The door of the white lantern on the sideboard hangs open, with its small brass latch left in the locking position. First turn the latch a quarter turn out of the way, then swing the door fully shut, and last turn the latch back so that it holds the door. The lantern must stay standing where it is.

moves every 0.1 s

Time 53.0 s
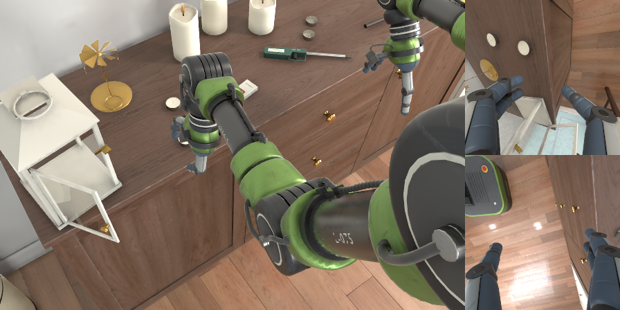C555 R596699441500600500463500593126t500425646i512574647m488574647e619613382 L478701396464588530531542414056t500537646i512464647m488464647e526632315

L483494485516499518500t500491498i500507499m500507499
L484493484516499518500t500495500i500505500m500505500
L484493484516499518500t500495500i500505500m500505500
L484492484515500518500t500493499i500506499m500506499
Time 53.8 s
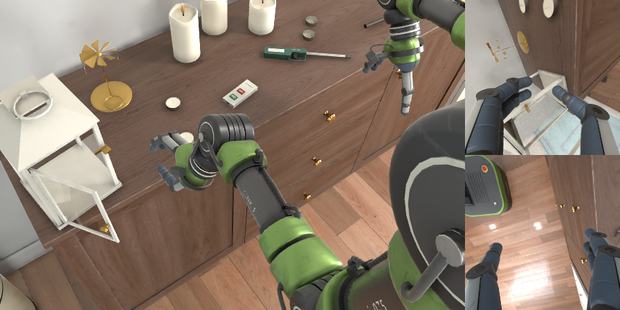C555 R596699441500600500463500593126t500425646i512574647m488574647e619613382 L466696387436553555508576436036t500527645i512474646m488474646e537639290

L484492484516500518500
L484492484515500518500
L484493485515500517500i500499500m500499500
L484494485515500517500
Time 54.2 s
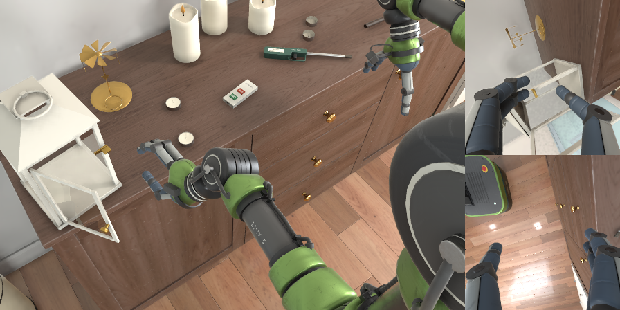C555 R596699441500600500463500593126t500425646i512574647m488574647e619613382 L460693382427529562492586450041t500530645i512472647m488472647e540640281

L484495487515500516500
L486497489513500514500
L488497491511500512500
L491498494508500509500
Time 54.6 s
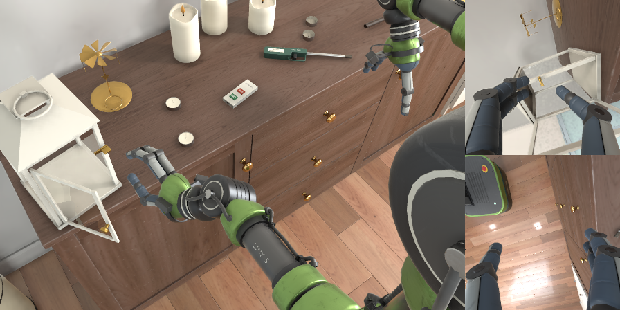C555 R596699441500600500463500593126t500425646i512574647m488574647e619613382 L455691379424507565477590464042t500530645i512471647m488471647e542640279

L495499496
hold
L500499498501500501500
L500499499
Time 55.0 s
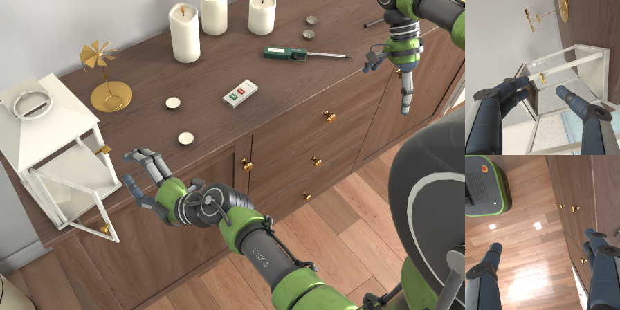C555 R596699441500600500463500593126t500425646i512574647m488574647e619613382 L453691378424500565473591468042t500530645i512471647m488471647e542640279

hold
hold
hold
hold
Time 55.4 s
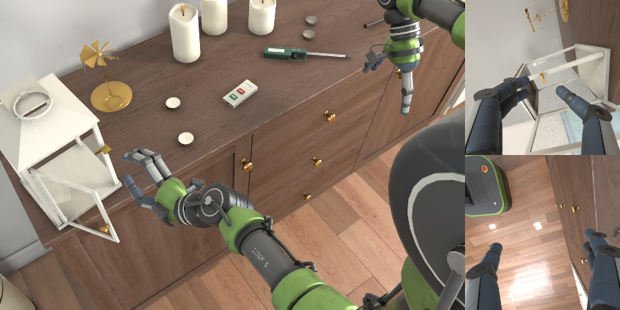C555 R596699441500600500463500593126t500425646i512574647m488574647e619613382 L453691378424500565472591468042t500530645i512471647m488471647e542640279

L501499499
L501498498
hold
hold
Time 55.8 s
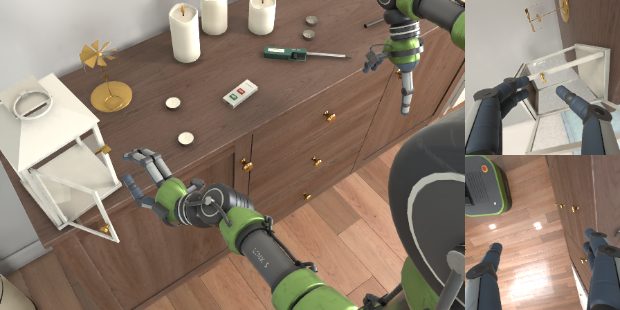C555 R596699441500600500463500593126t500425646i512574647m488574647e619613382 L453691378424500565473591468042t500530645i512471647m488471647e542640279

hold
Li500501500m500501500
L498500501498500502500t500491500i500505500m500505500
L495500504496500503500t500490500
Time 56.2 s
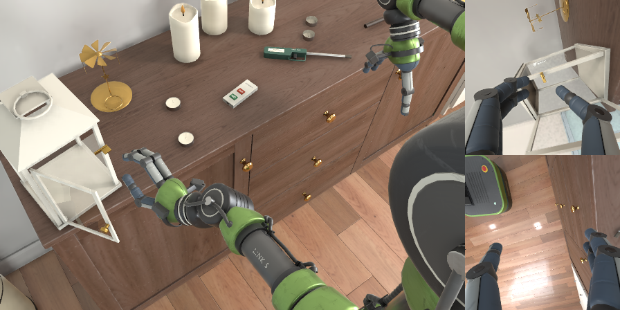C555 R596699441500600500463500593126t500425646i512574647m488574647e619613382 L453691378424500565472590468039t500528645i512473647m488473647e542640279

L489500508494500506500t500495500i500505500m500505500
L485501511491500508500t500496500i500505500m500505500
L480502513488500510500t500498500i500505500m500505500
L478501516487500511500t500497499i500502499m500502499
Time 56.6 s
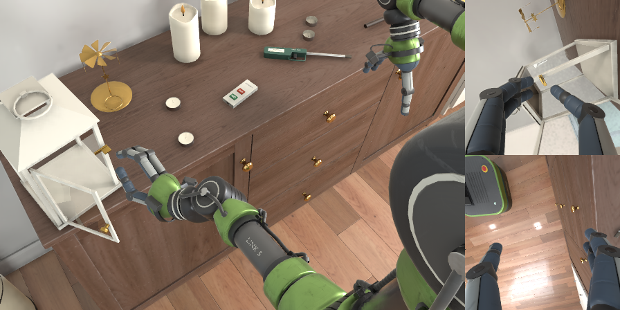C555 R596699441500600500463500593126t500425646i512574647m488574647e619613382 L449691381424500565465585460025t500521645i512479646m488479646e538640285

L479500516487500511500t500491497i500506498m500506498
L483500514489499510500t500498500i500501500m500501500
L488499511491499508500t500495498i500504499m500504499
L492499508493500506500t500505502i500499501m500499501
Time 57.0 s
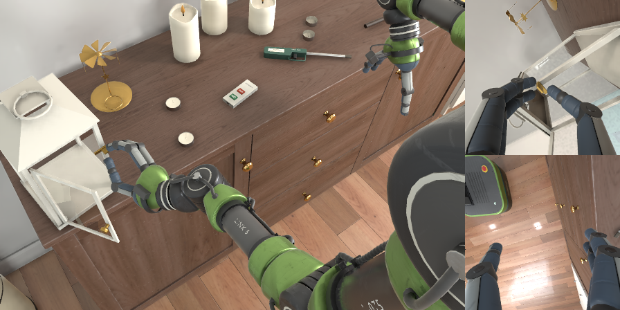C555 R595699441500600500463500593126t500425646i512574647m488574647e619613382 L443692386424500565456574449017t500516644i512482646m488482646e533639293

L495499505
hold
hold
Lt500496500i500503500m500503500
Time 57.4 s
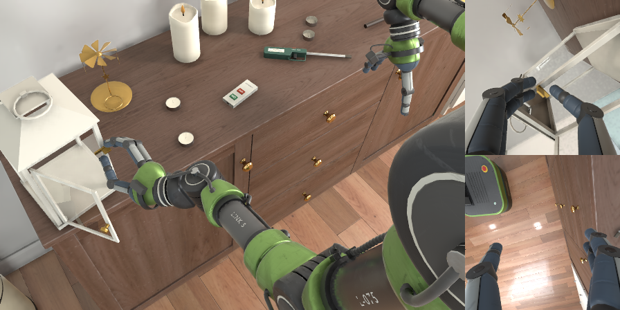C555 R596699441500600500463500593126t500425646i512574647m488574647e619613382 L441692388424500565453571446021t500520646i512481646m488481646e532638296

Lt500495500i500504500m500504500
Lt500495500i500504500m500504500
Lt500495500i500504500m500504500
Lt500495500i500504500m500504500
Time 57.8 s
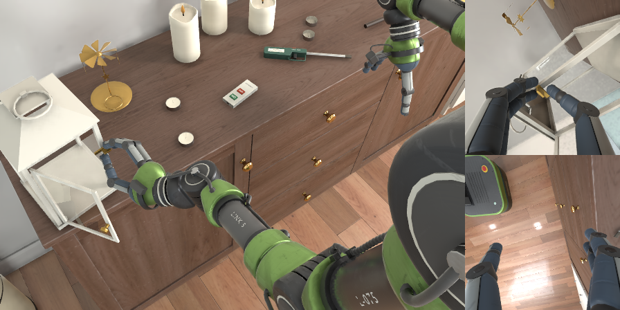C555 R596699441500600500463500593126t500425646i512574647m488574647e619613382 L441692388424500565454571446012t500514646i512486646m488486646e531638296

Lt500495500i500504500m500504500
Lt500495500i500504500m500504500
Lt500495500i500504500m500504500
Lt500495500i500504500m500504500
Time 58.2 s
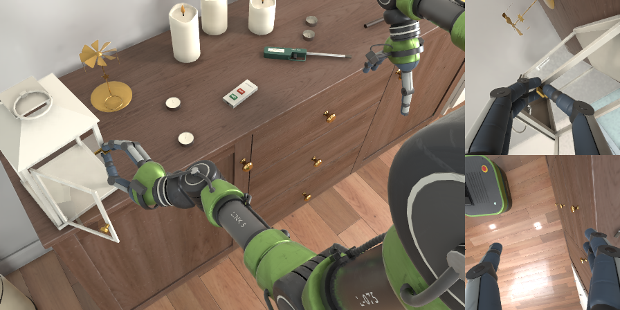C555 R596699441500600500463500593126t500425646i512574647m488574647e619613382 L441692388424500565454571446001t500508646i512490646m488490646e531638296

Li500504500m500505500
L501499499499500501500t500499500i500504500m500499500
L500499499492500507500t500495497i500503499m500504498
L500500499484500514500t500485492i500509496m500511495
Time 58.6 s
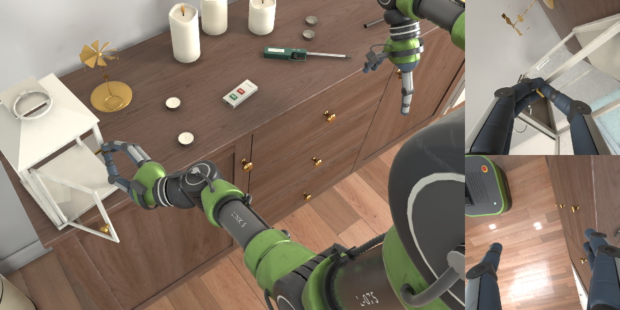C555 R596699441500600500463500593126t500425646i512574647m488574647e619613382 L441692388424500565452568445000t500506646i512494646m488491647e531638296

L499499498477500520500t500483490i500511494m500515493
L500499498473500523500t500490495i500505497m500510496
L500499498472500524500t500488494i500505497m500511495
L500499498474499522500t500488493i500505497m500512495
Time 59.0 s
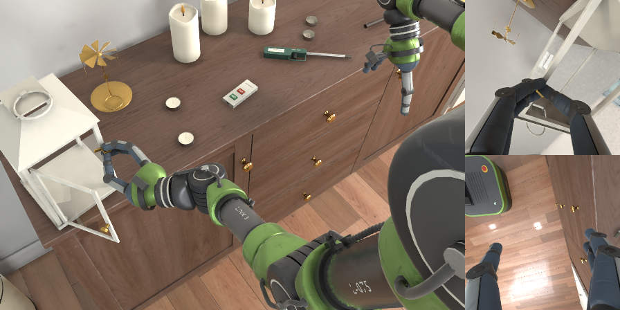C555 R596699441500600500463500593126t500425646i512574647m488574647e619613382 L441692387424500565439538430000t500504644i512497645m488491647e529637301

L501499499482500516500t500495496i500500499m500506497
L501499499490500508500t500510500i500488501m500494499
L501499499496500503500t500520502i500484502m500486500
Lt500520502i500482502m500484501
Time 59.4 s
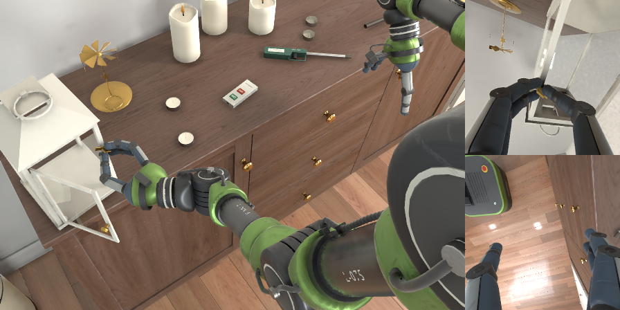C555 R595699441500600500463500593126t500425646i512574647m488574647e619613382 L441692387424500565436518426008t500512644i512488645m488486646e528636304

hold
Lm500495500
Lm500499500
L500498500
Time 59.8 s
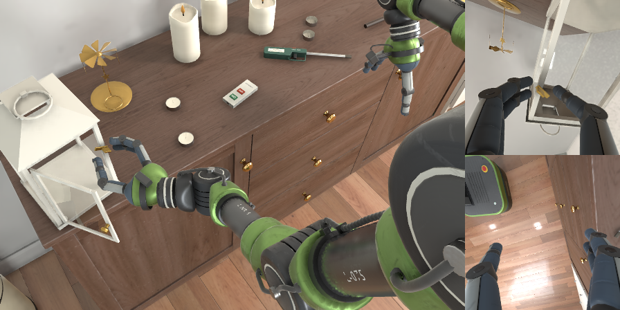C555 R596699441500600500463500593126t500425646i512574647m488574647e619613382 L441692387424500565436517425032t500525646i512476647m488476647e528636304

L498494502503500498500
L497488505506500495500
L498483505509500492500
L500480504510500491500
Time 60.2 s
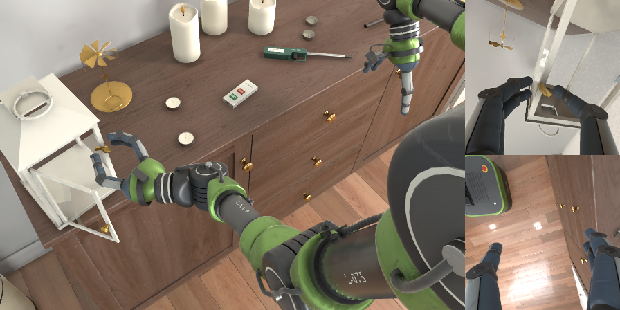C555 R596699441500600500463500593126t500425646i512574647m488574647e619613382 L440689389424500565437524426033t500526646i512476647m488476647e528636303

L503481504511500490500
L505483505512500491500t500499500
L506488505511500492500
L506492505509500493500
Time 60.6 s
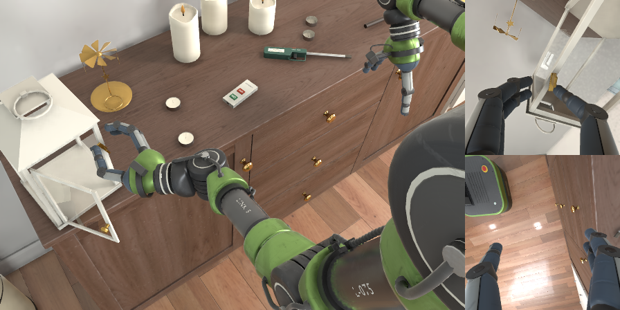C555 R596699441500600500463500593126t500425646i512574647m488574647e619613382 L441684390424500565440540430033t500526646i512476647m488476647e531638299

L505495503
hold
hold
Lt500498499
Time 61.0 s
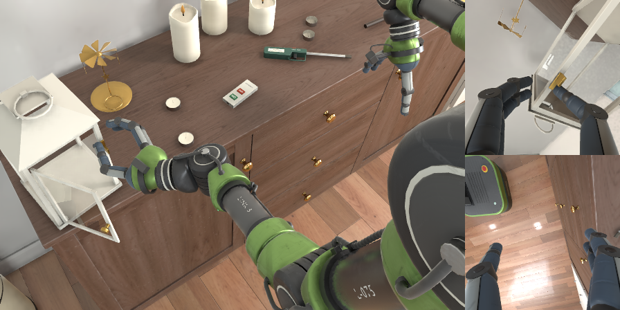C555 R595699441500600500463500593126t500425646i512574647m488574647e619613382 L442683391424500565442545432033t500526646i512476647m488476647e532638298

hold
hold
L503500493501500499500
L507500485502501499500t500498500
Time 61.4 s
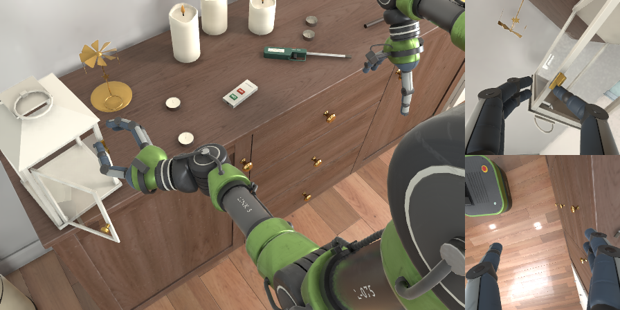C555 R595699441500600500463500593126t500425646i512574647m488574647e619613382 L442683391424500565442545432033t500526645i512476647m488476647e532638297

L512502473503501498500t500498500
L516504463504501497500t500500501
L519508454504501496500t500501500
L521511449505501496500
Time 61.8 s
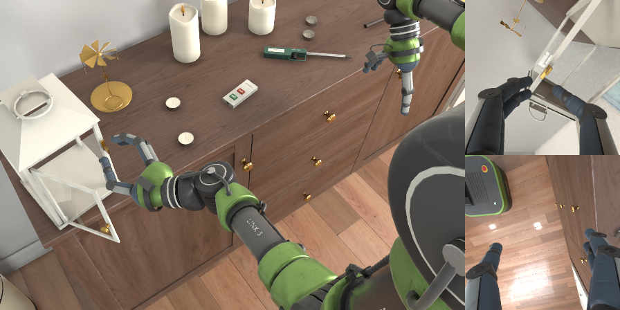C555 R596699441500600500463500593126t500425646i512574647m488574647e619613382 L446684381425500566443550435031t500525646i512476647m488476647e537640287

L523514448505501496500
L522514447505501496500
L516513448505501496500
L508511451505501496500
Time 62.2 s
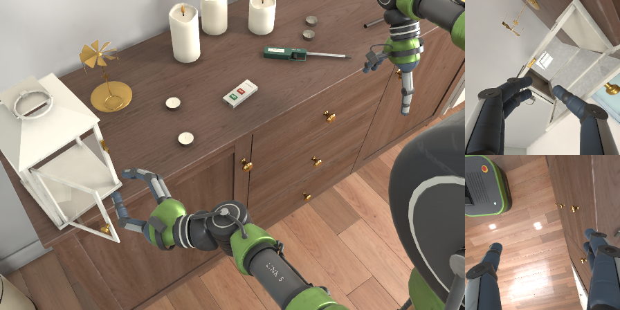C555 R596699441500600500463500593126t500425646i512574647m488574647e619613382 L453689364426501567445556438032t500525645i512476647m488476647e546640272

L496507457505501497500
L485504466504501497500
L480501481
L480500496502500499500
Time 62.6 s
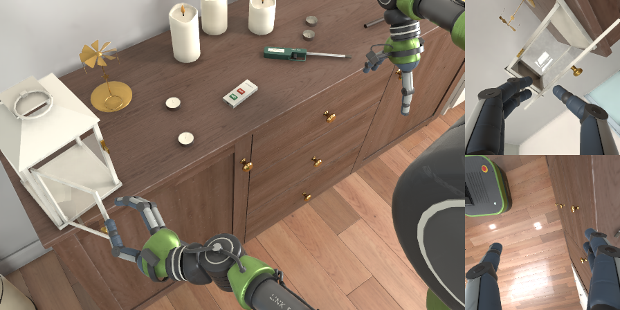C555 R596699441500600500463500593126t500425646i512574647m488574647e619612382 L450691352427500568446561442032t500525645i512476647m488476647e552639269

L488500509
L497500516
L505499521
L509499525
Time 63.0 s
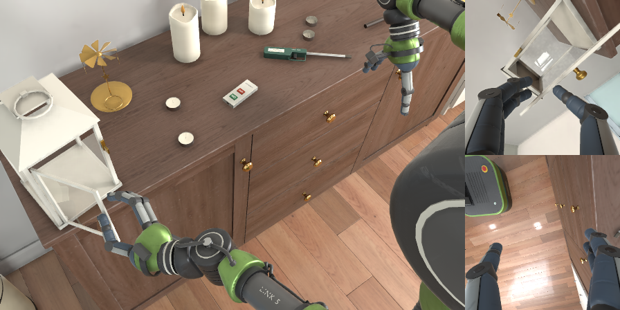C555 R595699441500600500463500593126t500425646i512574647m488574647e619612382 L447691356426499568446561442032t500525645i512476647m488476647e548639272

L510499530
L509499534
L507500537
L504499538
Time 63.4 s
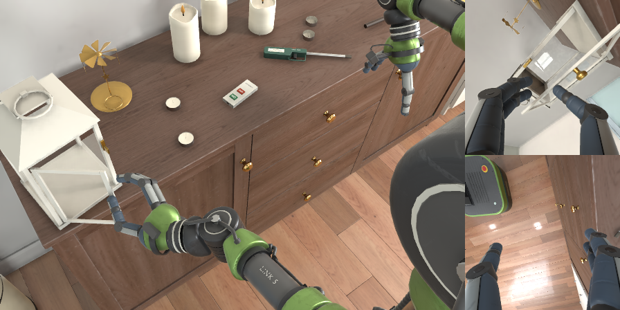C555 R596699441500600500463500593126t500425646i512574647m488574647e619613382 L450691367426499568446561442032t500525645i512476647m488476647e544640276

L500499537
L496499536
L493499532
L492499528
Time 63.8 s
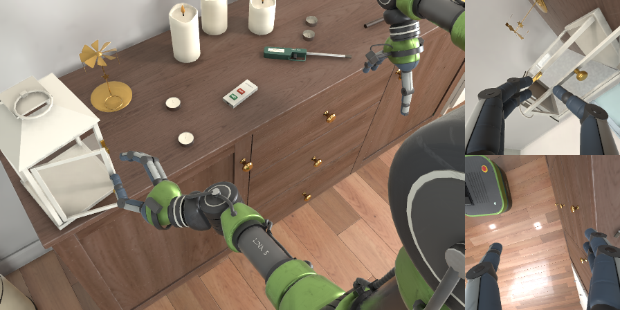C555 R596699441500600500463500593126t500425646i512574647m488574647e619613382 L449691379426499568446561442032t500525645i512476647m488476647e538640285

L491499523
L491499519
L492499515
L493499511
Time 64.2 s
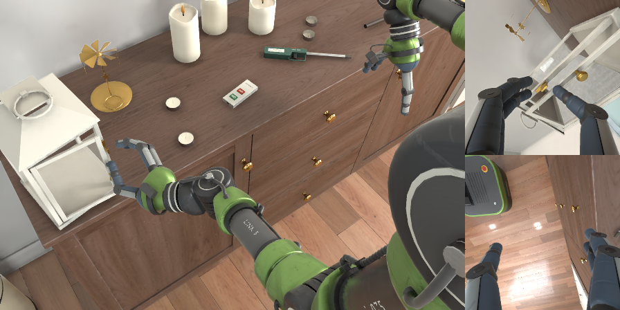C555 R596699441500600500463500593126t500425646i512574647m488574647e619613382 L446691386426499568446561442032t500525645i512476647m488476647e534639292

L494499508
L495499506
L496499505
L497499504
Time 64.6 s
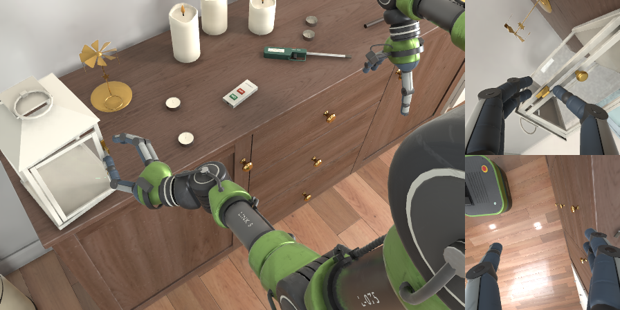C555 R596699441500600500463500593126t500425646i512574647m488574647e619613382 L444691389426499568446561442032t500525645i512476647m488476647e532638296

L497499503
L498499502
L498499502
hold
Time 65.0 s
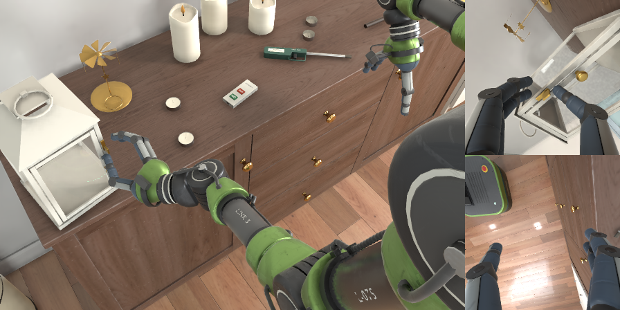C555 R596699441500600500463500593126t500425646i512574647m488574647e619613382 L443691390426500568446561442032t500525645i512476647m488476647e531638297

L499499501
L499499501
hold
hold
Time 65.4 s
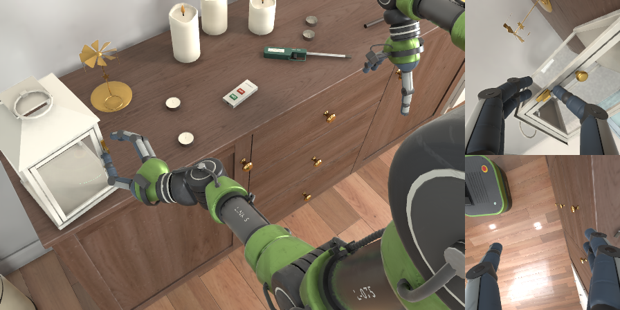C555 R596699441500600500463500593126t500425646i512574647m488574647e619613382 L443691391426500568446561442032t500525645i512476647m488476647e531638298

hold
L502499497
L504498495501500499500
L501498491505500495500
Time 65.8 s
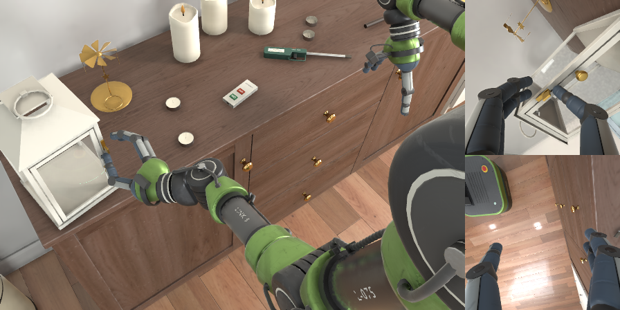C555 R596699441500600500463500593126t500425646i512574647m488574647e619613382 L443691390426500568446561442032t500525645i512476647m488476647e531638297

L496496490509500492500t500496500i500504500m500504500
L492495489512500489500i500505500m500505500
L491495490512500489500t500496500i500505500m500505500
L494495493509500492500i500502499m500502499
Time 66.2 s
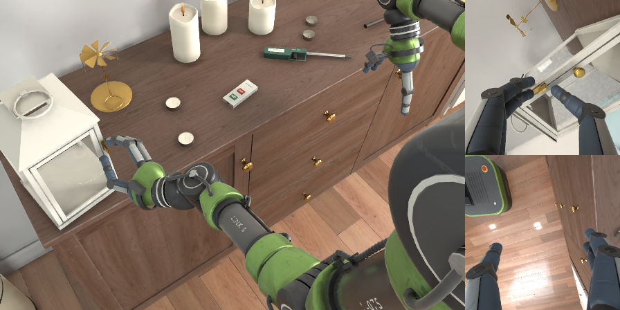C555 R596699441500600500463500593126t500425646i512574647m488574647e619613382 L441690387426500568454573450024t500521645i512480647m488479647e533639293

L497497496t500495499i500503499m500505499
Lt500495498i500503499m500505498
Lt500497499m500504499
Lt500497499i500503499m500504499
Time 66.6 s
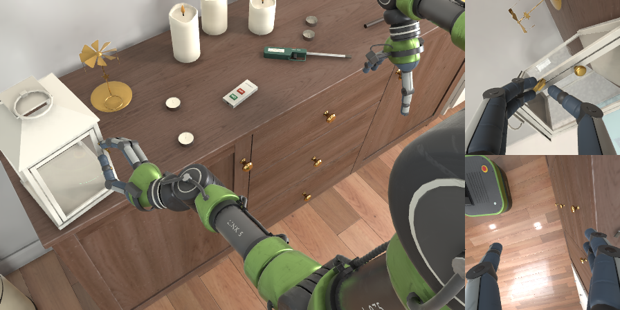C555 R596699441500600500463500593126t500425646i512574647m488574647e619613382 L440690387426500568457577453016t500517644i512483646m488483645e533639292

Lm500503500
Lt500501501i500500501m500500501
Lt500499502i500501502m500502501
Li500502502m500503501
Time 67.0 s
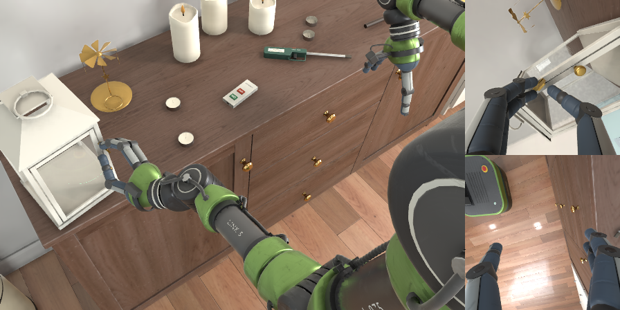C555 R596699441500600500463500593126t500425646i512574647m488574647e619613382 L440690386426500567457577453015t500516645i512484646m488485646e533639292

Lt500497501i500504501
Lt500495500i500506500m500504500
Lt500495500i500506499m500505500
Lt500495500i500506499m500505500
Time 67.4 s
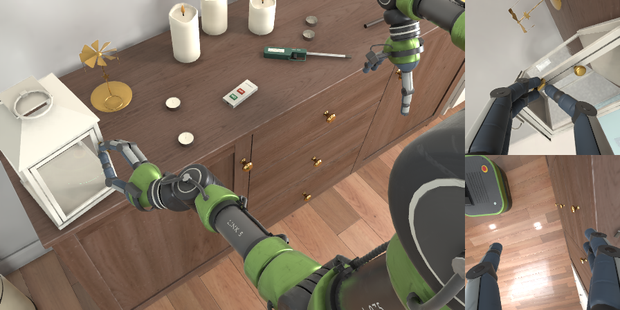C555 R596699441500600500463500593126t500425646i512574647m488574647e619613382 L440690386426500567457577453005t500511645i512490647m488490647e533639292

Lt500495500i500506500m500505500
Li500501500m500503500
L500500499501500499500t500491495i500508496m500507497
L500500499506500494500t500484490i500514492m500512493
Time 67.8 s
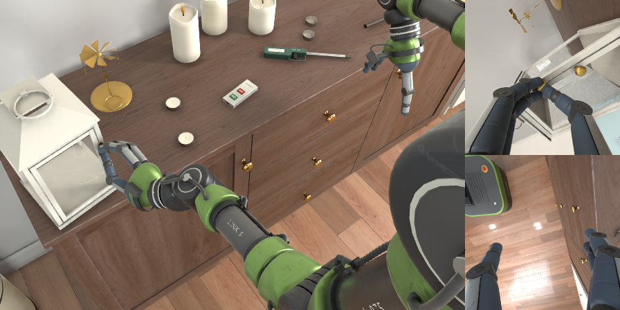C555 R596699441500600500463500593126t500425646i512574647m488574647e619613382 L440690387426500568457577453000t500506645i512492647m488495646e533639292

L500501499513500488500t500489493i500511494m500508495
L500502498522500480500t500490495i500512495m500506497
L501502498529500474500t500490495i500514494m500507497
L501502498533500470500t500488495i500515494m500508497
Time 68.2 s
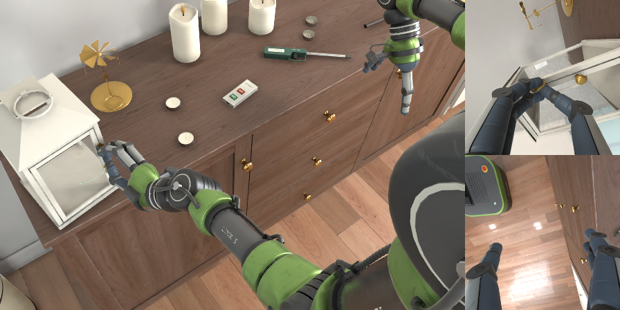C555 R596699441500600500463500593126t500425646i512574647m488574647e619613382 L440690387426500568473591470000t500504643i512491647m488498644e533639290

L501502499533500470500t500486493i500518492m500510496
L501502499532500471500t500484491i500519491m500511494
L501501499531500472500t500482489i500521489m500513493
L501501499530500473500i500522489
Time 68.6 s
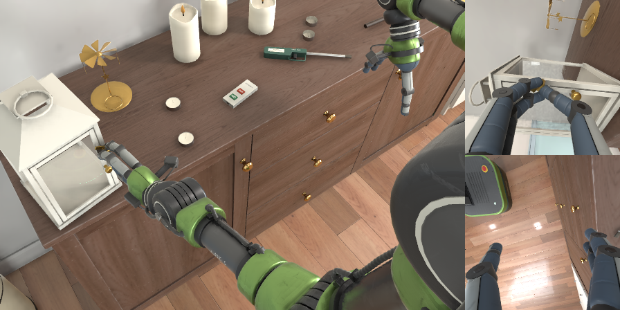C555 R596699441500600500463500593126t500425646i512574647m488574647e619613382 L440691387427500568506600506000t500504643i512491647m488499644e534639288

L501501499529499473500m500513493
L502501499529499473500
L502501500530500473500
L502501500531500472500
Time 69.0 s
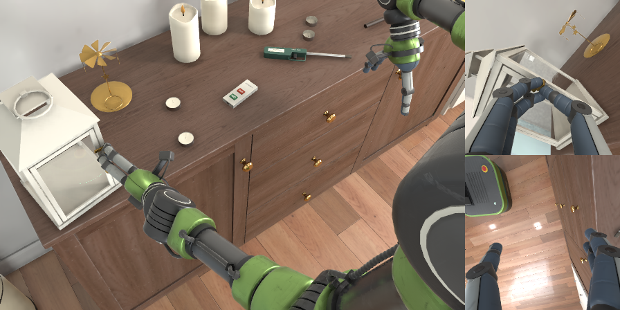C555 R596699441500600500463500593126t500425646i512574647m488574647e619613382 L441692387426500567531589533000t500504643i512492647m488499644e532639288

L502501500530500473500
L501500499527500475500
L501500499523500479500
L501500499519500483500
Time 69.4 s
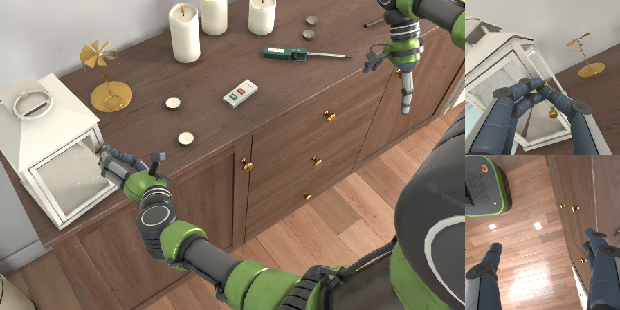C555 R596699441500600500463500593126t500425646i512574647m488574647e619613382 L441692387427500568555559560000t500504643i512492647m488499644e530639290

L501500500515500486500
L501500500511500488500
L501500499508499490500t500481488i500520490
L500500499506499493500
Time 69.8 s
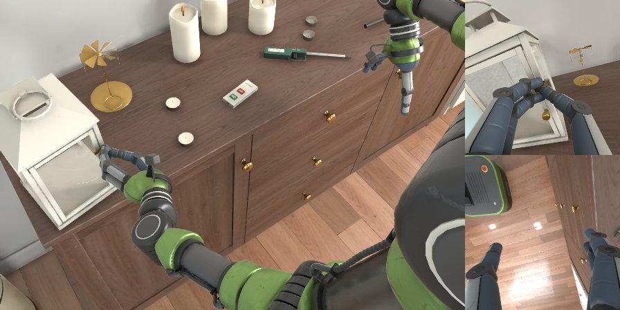C555 R596699441500600500463500593126t500425646i512574647m488574647e619613382 L441691388427499568561542567000t500504643i512492647m488499644e528638291

L501499499500500500500
hold
hold
hold
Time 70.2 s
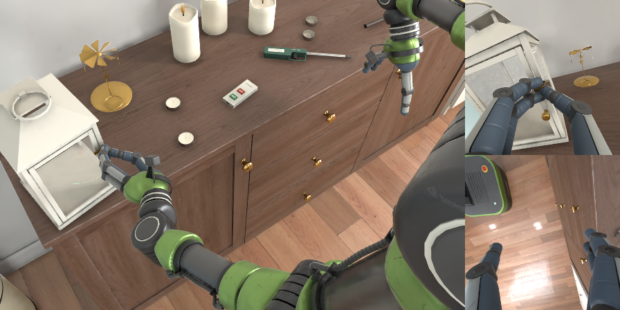C555 R595699441500600500463500593126t500425646i512574647m488574647e619613382 L441691388427497568561543567000t500503643i512492647m488499644e527638291

hold
L501500499496499501500
L501501499493499505500
L500502499490499507500t500491494i500511494m500503497
